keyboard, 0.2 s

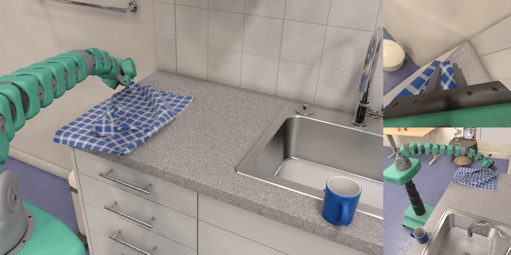R -261 676 1501, 27 62 73, 63 -69 35, 28. Camera 713, 0 51 86, 100 1 0

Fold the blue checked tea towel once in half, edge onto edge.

-
